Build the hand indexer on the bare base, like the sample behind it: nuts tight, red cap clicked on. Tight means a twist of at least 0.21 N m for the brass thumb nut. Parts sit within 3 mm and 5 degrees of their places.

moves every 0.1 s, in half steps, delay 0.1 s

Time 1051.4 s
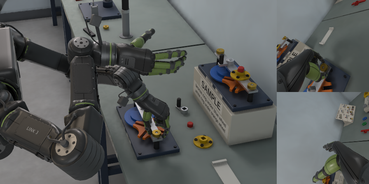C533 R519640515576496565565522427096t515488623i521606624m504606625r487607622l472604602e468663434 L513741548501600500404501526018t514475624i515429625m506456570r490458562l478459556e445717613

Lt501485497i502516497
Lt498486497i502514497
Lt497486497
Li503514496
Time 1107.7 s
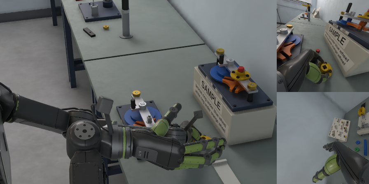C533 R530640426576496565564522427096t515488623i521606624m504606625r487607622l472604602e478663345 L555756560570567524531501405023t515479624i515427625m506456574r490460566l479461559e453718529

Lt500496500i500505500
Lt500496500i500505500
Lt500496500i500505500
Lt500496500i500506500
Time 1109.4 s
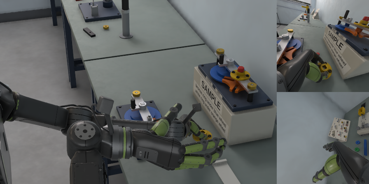C533 R530640426576496565564522427096t515488623i521606624m504606625r487607622l472604602e478663345 L553748560570567522529501404014t515474624i515434625m507456565r490459558l479460552e451718534

L444424514500512500500t502486497i502514497m500499498l500499499
L432434517500512500500t502484496i503515495r500499499l500499499
L423446519500512500500t502482495i503517494r499499499e436506566
L416456519500512500500t502480494i503519493e429502566
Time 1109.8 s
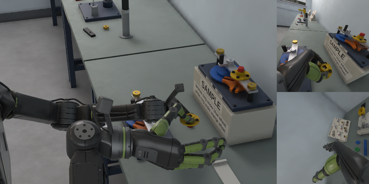C533 R530640426576496565565522427096t515488623i521606624m504606625r487607622l472604602e478663345 L540733563572567516521501402014t515474624i515435625m507455563r490458556l478459551e441720547

L410468520500512500500
L410480520500512500500i503518494
L410490520500512500500
L413500518500510500500e407492549
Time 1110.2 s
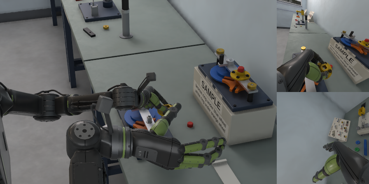C533 R530640427576496565565522427096t515488623i521606624m504606625r487607622l472604602e478663345 L518727567573568509511501401014t515474624i516435625m507455563r489457556l478458551e418721563

L432514515500508500500
L456522510500506500500
L479516505
hold
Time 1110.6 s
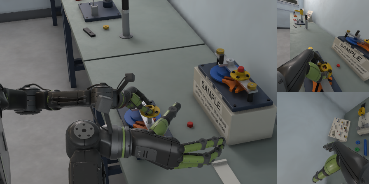C533 R529640427576496565565522427096t515488623i521606624m504606625r487607622l472604602e478663345 L508731569574567505506501400014t515474624i516435625m507455563r489457556l478458551e405720568

hold
hold
hold
hold
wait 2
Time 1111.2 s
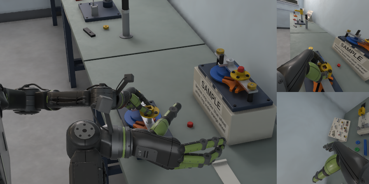C533 R530640427576496565564522427096t515488623i521606624m504606625r487607622l472604602e478663345 L508731569573568505507501400014t515474624i516435625m507455563r489457556l478458551e405720568

hold
L498500497
L498504497497498499500
L498506497
L497506499498498501500
L497508499498498501500
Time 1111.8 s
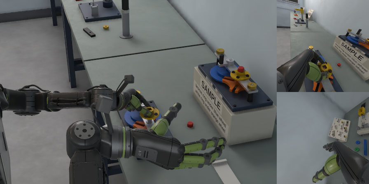C533 R530640427576496565564522427096t515488623i521606624m504606625r487607622l472604602e478663345 L508733569573568505508499400014t515474624i516435625m507455563r489457556l478458551e406721567

L497508499
L499508498t503480494
L499508498
L497508499
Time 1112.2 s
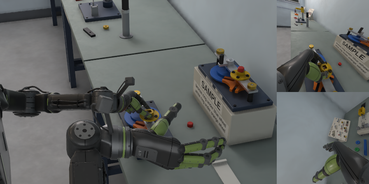C533 R530640427576496565564522427096t515488623i521606624m504606625r487607622l472604602e478663345 L508735569573568505508499400014t516474624i516435625m507455563r489457556l478458551e405722567

L497508499
L498508501
L499508498
L499508498
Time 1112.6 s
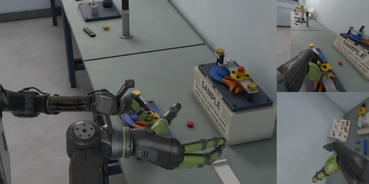C533 R530640427576496565564522427096t515488623i521606624m504606625r487607622l472604602e478663345 L508737569573568505508499400014t516474624i516435625m507455563r489457556l478458551e405723566

L499508498
L499506498
L497506499
L497508499
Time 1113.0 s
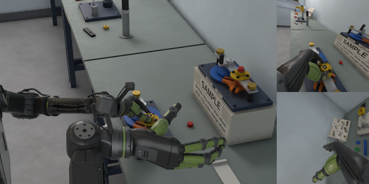C533 R530640427576496565564522427096t515488623i521606624m504606625r487607622l472604602e478663345 L508739569573568505508499400014t516474624i516435625m507455563r489457556l478458551e404723566

L499510498
L499506498
hold
hold
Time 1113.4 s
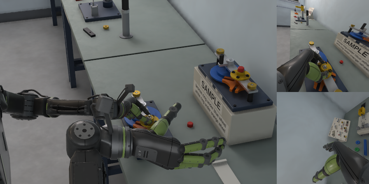C533 R529640427576496565564522427096t515488623i521606624m504606625r487607622l472604602e478663345 L508741569573568505508499400013t516473624i516435625m507455563r489457556l478458551e404724565

hold
Lt501490498i500509498
L499498498t499500500i500501500
L499496498t500502500i500498500
L500496500t500504500i501496500
Lt500505500i500495500m500501503r500501502l500501501
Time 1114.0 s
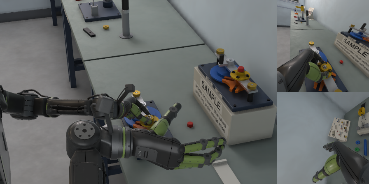C533 R530640427576496565564522427096t515488623i521606624m504606625r487607622l472604602e478663345 L508741569573568505508499400017t516475624i516432625m507455563r489457556l478458551e404724565

Li499494500m500501507r501503503l501503503
L497496499t499503500i499496500m500502507r500502506l501502505
Lm500501507r500501504
L498494501t499500500i499500500m500500505r500500503
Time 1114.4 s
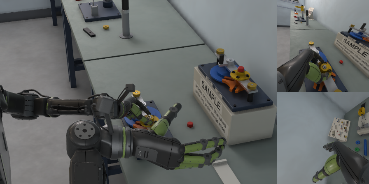C533 R530640427576496565564522427096t515488623i521606624m504606625r487607622l472604602e478663345 L508740569573568505508499400023t516480624i516426625m507457570r490460560l478461554e404724565

L508474504r500500502l500499503e515486507
L520454508499502503500r500500502
L546456517500504507500r500500502l500500502
L569468526500504510500r500500502l500500501
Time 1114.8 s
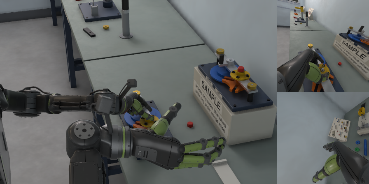C533 R529640427576496565564522427096t515488623i521606624m504606625r487607622l472604602e478663345 L511734571572569505507499400023t515480624i515426625m507457573r490460563l478460558e410721566

L579484531500504510500r500500502
L581502530501506509500r500500502l501500501
L578520529501506509500e567482478
L572532528501504509500e562482474
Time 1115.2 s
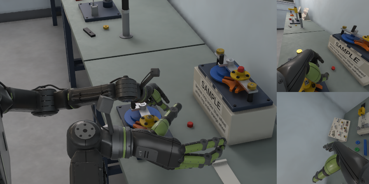C533 R530640427576496565564522427096t515488623i521606624m504606625r487607622l472604602e478663345 L529733577566575502504500400023t515480624i515426625m507457574r490460565l479460559e426717562

L560546524501504509500l500501501e556488469
L550558519501504509500e546494468
L533558513500504507500e535498474
L519550506501502504500e523502480
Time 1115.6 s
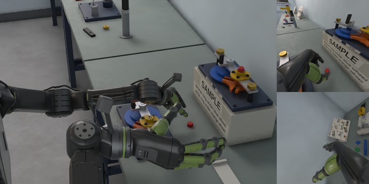C533 R530640427576496565564522427096t515488623i521606624m504606625r487607622l472604602e478663345 L541743582561579501501500400023t515480624i515426625m507457574r490460566l479461560e435715557

L507528503e511502488
hold
L497498499500500500500
hold
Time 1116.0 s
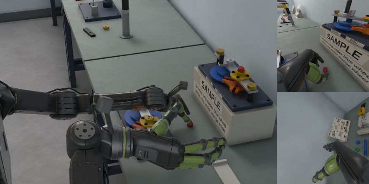C533 R529640427576496565564522427096t515488623i521606624m504606625r487607622l472604602e478663345 L544750583560580500500500400023t515480624i515426625m507457574r490460566l479461560e438715554

L498500501
L503514505
L507530507501500502500
L506536505
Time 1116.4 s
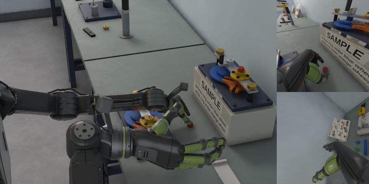C533 R530640427576496565564522427096t515488623i521606624m504606625r487607622l472604602e478663345 L545754584559581500499501400023t515480624i515426625m507457574r490460566l479461560e439716553

L502532503
L500520500
L497504499
hold
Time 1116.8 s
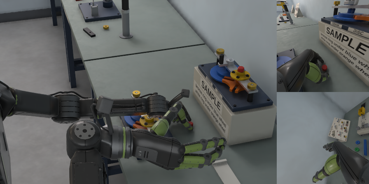C533 R529640426576496565564522427096t515488623i521606624m504606625r487607622l472604602e478663345 L546758584559581500499501400023t516479624i515426625m507457574r490460566l479461560e440716551

hold
Lt499496500i500505500
hold
Li500505500
Lt499496500i500506500
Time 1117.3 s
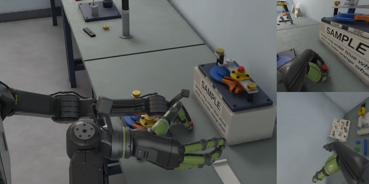C533 R530640426576496565564522427096t515488623i521606624m504606625r487607622l472604602e478663345 L546758584559581500499501400018t516477624i515430626m507457574r490460566l479461560e440716551

Lt499496500
Li500506500
Lt499496500i500506500
Lt499496500i500506500
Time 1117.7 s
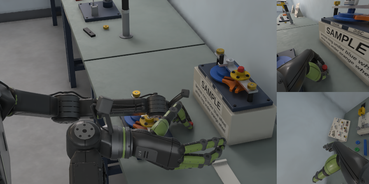C533 R530640426576496565564522427096t515488623i521606624m504606625r487607622l472604602e478663345 L546758584559581501499501400012t516473624i515436626m507457574r490460566l479461560e440716551

Lt499496500i500507500
Lt500495499i501507498
Lt501482495i503519493m500500498r500500498l501499498
Lt503470488i506529486m500500497r500500497l501500497
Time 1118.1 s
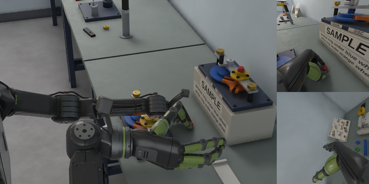C533 R530640426576496565564522427096t515488623i521606624m504606625r487607622l472604602e478663345 L546758584559581501500501400008t516472625i516440626m507456573r490460566l479461560e440716551

Lt503466485i506531484
Lt503465485i506532484m500500497r500500497l501500497
Lm500500497r500500497
Lt503467486m500500497l501500498
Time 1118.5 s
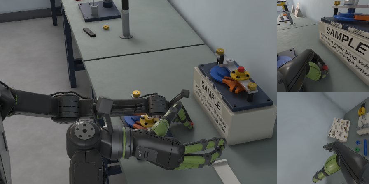C533 R530640426576496565564522427096t515488623i521606624m504606625r487607622l472604602e478663345 L546758584559581500499501400007t516470624i516440626m507456569r490460562l479461556e440716551

Li506533483m500500497r500500497l500500498
L497494499
L493470500m500500497r500499497l500500498
L486438497t503470488i506530486m500500497l500499498
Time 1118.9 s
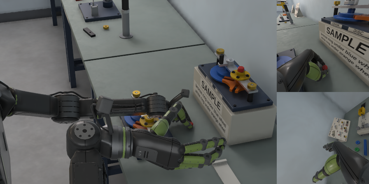C533 R530640427576496565564522427096t515488623i521606624m504606625r487607622l472604602e478663345 L545756584559581500500501400007t516470624i516440626m507456566r490460559l479461554e440716552

L472418490t501478492i504522491r500499498l500499498
L457416483t501483495i503517494m500499497r500499498e467490537
L442424479t501479493i504521492l500499499
L431434474t502476491i504524489r499499499
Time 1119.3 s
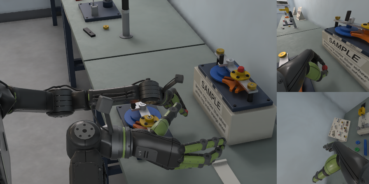C533 R529640426576496565565522427096t515488623i521606624m504606625r487607622l472604602e478663345 L536739581559581501500501400008t516470624i516440626m507455563r490459556l479459552e432715560

L421448469t502472489i504527487r499498499l500499499
L414462467t504470488i504531485
L411476466t506467486i504533483e435500532
L413488468
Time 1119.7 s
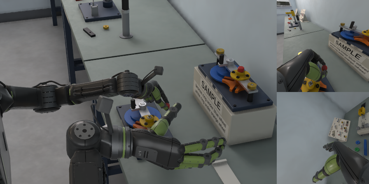C533 R530640427576496565564522427096t515488623i521606624m504606625r487607622l472604602e478663345 L518730574559581501500501400007t513470624i516440625m507455562r490457556l478458551e419715567

L431506474i506532484
L453518481t507466485
L476514490t506469487i506529486
Lt505477492i504522491l500499500
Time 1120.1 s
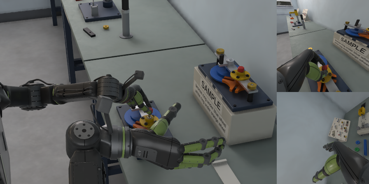C533 R529640427576496565564522427096t515488623i521606624m504606625r487607622l472604602e478663345 L507732570559581500500500400007t515470624i516440626m507455562r490457556l478458551e410717569

Lt503484495i502515494
Li501516494
L497500499t504484495
L497502499
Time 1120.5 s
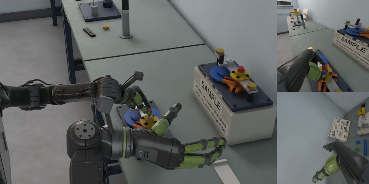C533 R530640427576496565564522427096t515488623i521606624m504606625r487607622l472604602e478663345 L507733570559581500500500400008t517470624i516439626m507455562r490457556l478458551e410717569

L499506498
L499508498501500497500
L499508498t500484495
L497506499
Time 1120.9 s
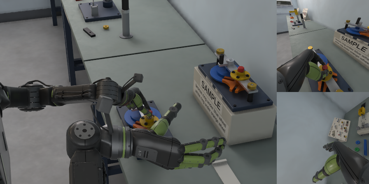C533 R530640427576496565564522427096t515488623i521606624m504606625r487607622l472604602e478663345 L508735570560580500500500400008t519470624i515439626m507455562r490457556l478458551e409718569

L497508499
L497508499
L499508498
Lt499484495l501501500
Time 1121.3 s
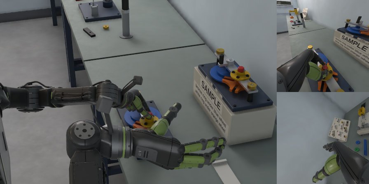C533 R530640427576496565564522427096t515488623i521606624m504606625r487607622l472604602e478663345 L507737570560580500500501400008t518470624i515439626m507455562r490457556l478458551e408718568

hold
Lt499481494i504520493
Lt500478493i504523491
Lt501473490i505528488
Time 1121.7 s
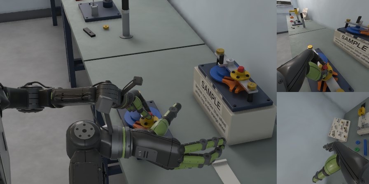C533 R530640427576496565564522427096t515488623i521606624m504606625r487607622l472604602e478663345 L507737570560580500500501400008t517470624i517440626m507455562r490457556l478458551e408718568

L497504499t502470488i505530485
L497508499t502467485i507533483
L497512499
L497514499
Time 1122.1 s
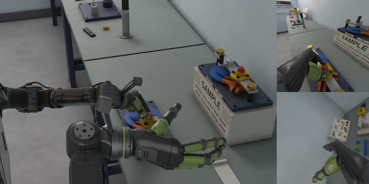C533 R529640426576496565564522427096t515488623i521606624m504606625r487607622l472604602e478663345 L507737570560580500500501400007t518470624i516440625m507455562r490457556l478458551e408719568

L497516499t501468486
L497518499
L497522499
L498498501500500500500
